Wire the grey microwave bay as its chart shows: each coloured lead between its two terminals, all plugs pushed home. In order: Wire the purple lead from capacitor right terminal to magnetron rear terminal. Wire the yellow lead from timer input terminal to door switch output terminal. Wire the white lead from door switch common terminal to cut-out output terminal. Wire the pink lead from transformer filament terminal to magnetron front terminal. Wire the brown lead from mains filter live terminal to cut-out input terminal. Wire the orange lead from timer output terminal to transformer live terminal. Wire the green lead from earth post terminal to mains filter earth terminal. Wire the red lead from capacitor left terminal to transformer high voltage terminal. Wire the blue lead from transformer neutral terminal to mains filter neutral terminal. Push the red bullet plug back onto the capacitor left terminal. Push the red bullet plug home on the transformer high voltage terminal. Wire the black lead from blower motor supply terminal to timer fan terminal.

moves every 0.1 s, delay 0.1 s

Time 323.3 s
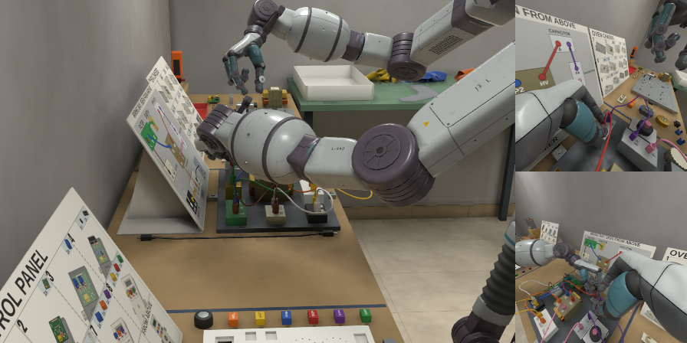C519 R496579651527582449412499453012t521536653i523581655m509555592e612567696 L484621624542570557579502439000t521455653i525429655m509444579e560581494

L500499502495500502500
L500500502
L500502501
L500504500
L500505500
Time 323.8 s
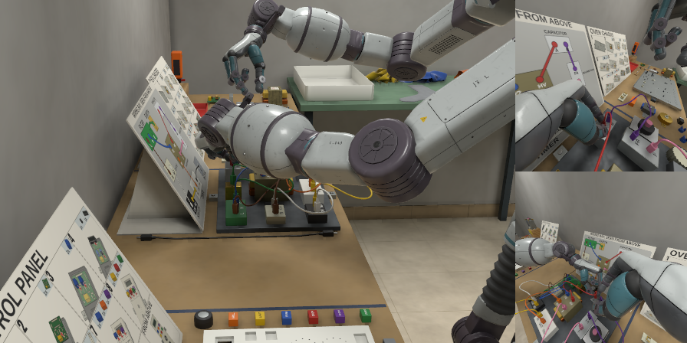C519 R496579651527582449412499453012t521536653i523581655m509555592e612567696 L484621625541574554579500439000t521455653i525429655m509444579e558580494

L500506500
L500507501499500500500
L500505500
L500501500
hold
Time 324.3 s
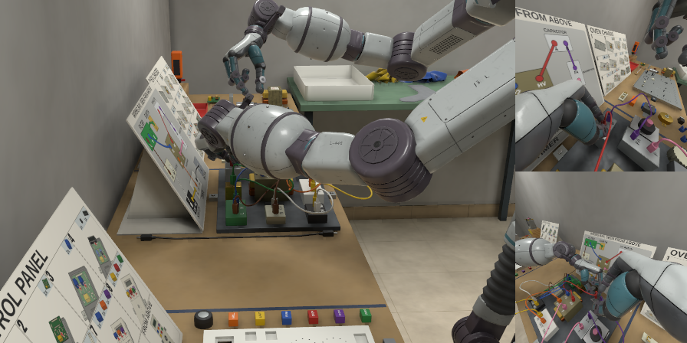C519 R497580651527582449412500453012t521536653i523581655m509555592e612567696 L484621625541574553579500439000t522455653i525429655m509444579e558580495

hold
hold
hold
L500502500500500502500
L501503500500500503500
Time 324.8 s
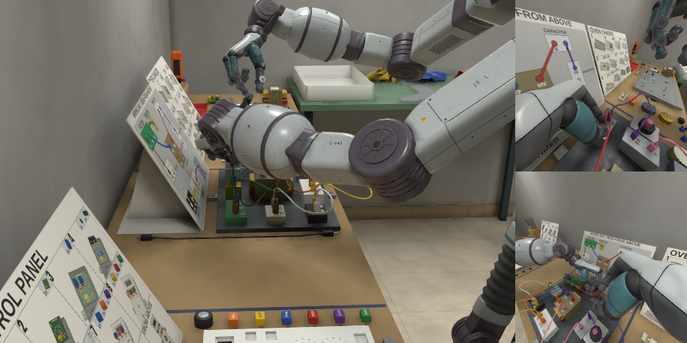C519 R496579651527582449412499453012t521536653i523581655m509555592e612567696 L484621624540574553579500439000t522455653i525429655m509444579e558580494

L501506501
L501508501500500501500
L500505500
L499501500
L499501500
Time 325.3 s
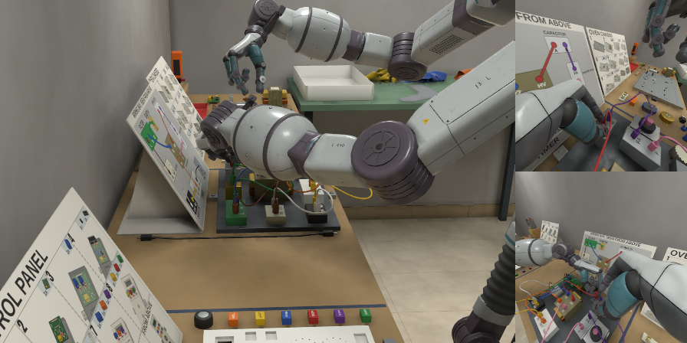C519 R497580651527582449412500453012t521536653i523581655m509555592e612567696 L484621624539575553579502439000t522455653i525429655m509444579e559581494

hold
L500501500
hold
Lt501488496i501511496
Lt500496499i500504499
Lt500501500i500499500
hold
Lt500501500i500499500
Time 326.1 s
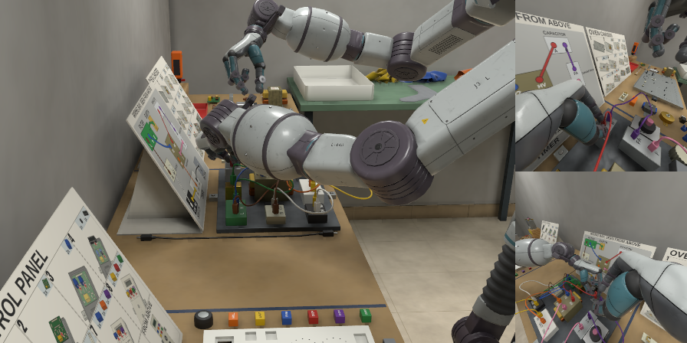C519 R496579651527582449412499453012t521536653i523581655m509555592e612567696 L484621624539575553579502439000t522456653i524428655m509444579e559580494

Li500499500
Lt500503500i500497500
Lt500507500i499493500m500501503
Lt500507500i499494500m500502505
Lm500501509
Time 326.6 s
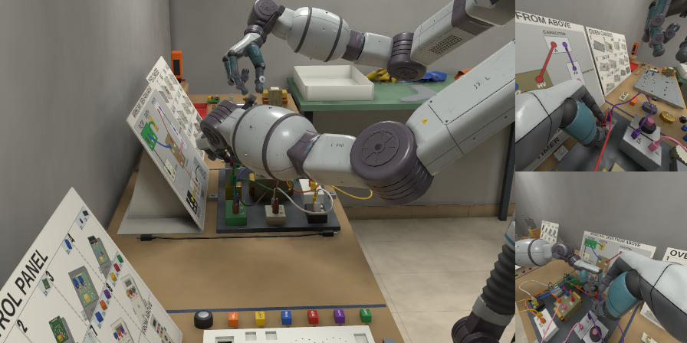C519 R496579651527582449412499453012t521536653i523581655m509555592e612567696 L484622624539575553579502439007t522462653i524422655m509445581e559581494

Lt500501500m500500508
hold
Lm500500503
Lm500500503
hold
Lm500500502
hold
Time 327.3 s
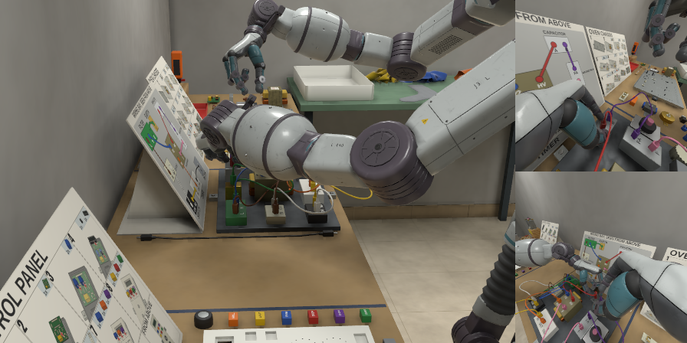C519 R496579651527582449412499453012t521536653i523581655m509555592e612567696 L484622624539575553579502439011t522464653i524420655m509446592e559581494

R500501499 L499498499m500500501
R498502494500497500500 L495490494
R495504488501494500500 L490480487
R492506482501491500500 L485469480e489485484
R491509478501489500500 L482462475e487482481
R491509476501489499500 L481460473e488481481
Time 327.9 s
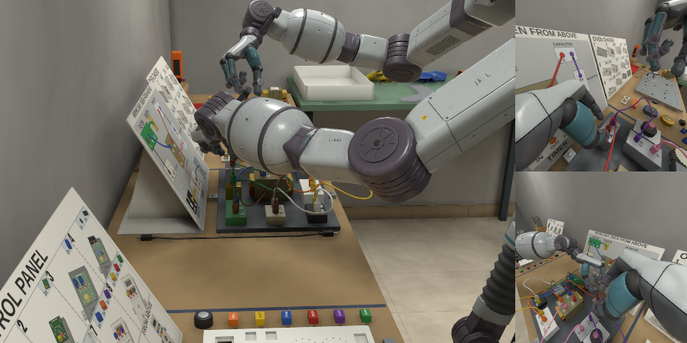C519 R494581646531582452417500444012t521536653i523581655m509555592e604568691 L479611618538575553579502439011t522464653i524420655m509446593e555575487

R492509476501489499500 L484461474e490483481
R492508477501488500500 L494464474500495500500e496489472
R492509477501488500500 L506470475500490500500
R492508476501489500500 L519479475500486499500
R492508475501489500500 L527485475499484499500
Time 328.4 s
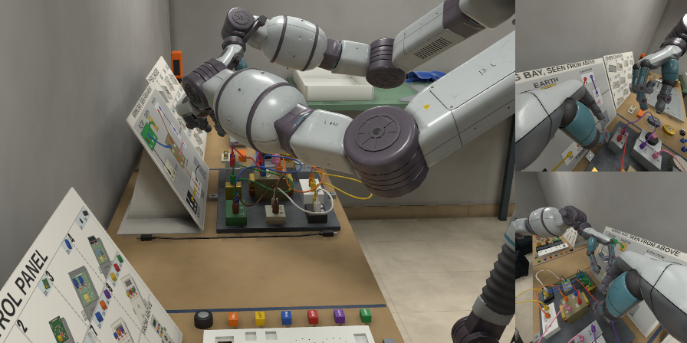C519 R490586635541583461429501430012t521536653i523581655m509555592e593570684 L475594606534576556584502445011t522464653i524420655m509446593e553571475

R492508476501489500500 L531487476499483500500
R493510476501489500500 L531486477500483500500
R498517478501490500500 L531488478500483499500
R505523481500493500500 L530488478499483499500
R511525485500496500500 L530488478498483499500
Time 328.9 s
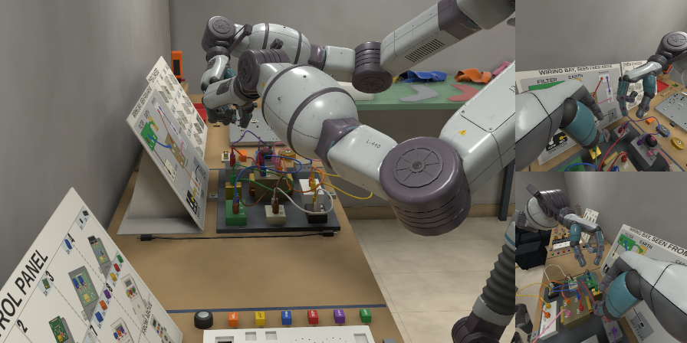C519 R488593621548583471446502416012t521536653i523581655m509555592e582573673 L491586591514576564597501478011t522464653i524420655m509446593e567580454

R514526489 L530487479499483499500
R514523492 L526489481499485499500
R511518494 L520492486499489500500
R505510497 L510496493499494500500e503502497
Le499498499
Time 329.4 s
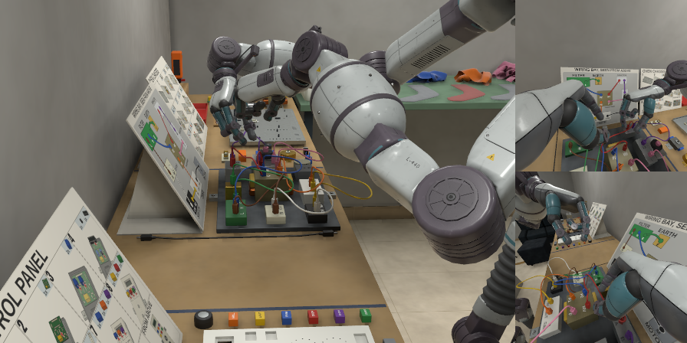C519 R494605616549583473448503415012t521536653i523581655m509555592e587578673 L504580581496576565600501504011t522464653i524420655m509446593e575586450

L498502500
L499501500
hold
hold
L501500500
